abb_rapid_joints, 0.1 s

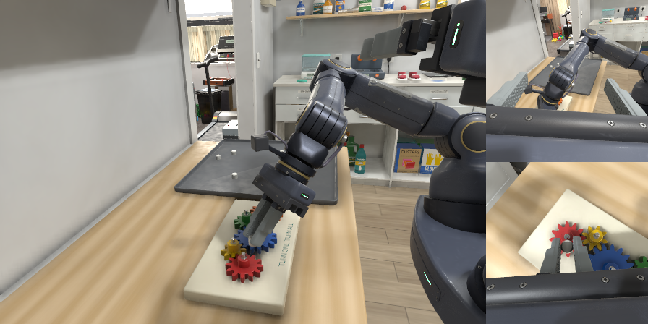R joints -1 67 64 95 81 -61 57, 497 156 93, 47 38 -80, 63 -77 0, 17. L joints 22 -20 -16 109 58 101 64, 290 243 391, 38 -92 -13, -92 -35 -20, 110. Torso joints 503. Camera 389 637 424, 23 -90 -36, -97 -23 -4
T_ROB_R: MoveAbsJ [-1.3,66.7,64.2,95.3,81.3,-60.5,56.7], vmax, fine, tool0;
T_ROB_R: g_MoveTo 17.0;
T_ROB_L: MoveAbsJ [22.1,-19.7,-15.9,109.3,58.1,100.8,64.3], vmax, fine, tool0;
T_ROB_L: g_MoveTo 110.0;
Set_torso [503.2];

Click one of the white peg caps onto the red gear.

T_ROB_R: MoveAbsJ [-2.8,68.4,63.3,91.9,81.2,-60.1,55.0], vmax, fine, tool0;
T_ROB_R: g_MoveTo 0.0;
